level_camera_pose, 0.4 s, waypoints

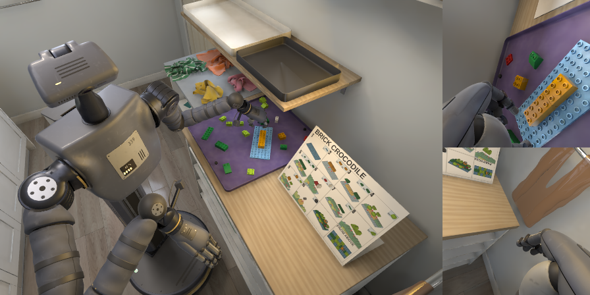R -117 772 298, 0 100 0, 92 0 -40, 96, tips 15 -12 123, 21 106 124, 4 106 125, -13 107 122, -28 104 102. L 124 902 952, 6 94 32, -98 -1 21, 27, tips 15 -17 124, 15 -76 125, 6 -44 73, -10 -41 62, -22 -40 57. Base. Camera 976, -5 74 67, 100 7 0
R471693325500600500592500460096t500500500i500500500m500500500r500500500l500500500 L531725488506594532402499521027t500500500i500500500m500500500r500500500l500500500 B500500500

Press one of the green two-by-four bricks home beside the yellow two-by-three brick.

R471693324 L525725529500600504403499525028m500500501r500500503l500500501
